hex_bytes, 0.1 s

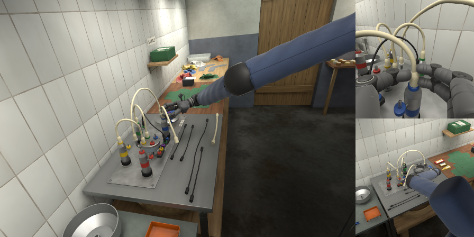R -157 518 1055, -93 14 -34, -35 -1 94, 9, tips 0 -17 158, 15 11 159, -15 16 161. Base. Camera 701, -5 47 88, 99 12 0

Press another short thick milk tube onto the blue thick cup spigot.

800800800800800800FFF800800800800800800800800800800800800
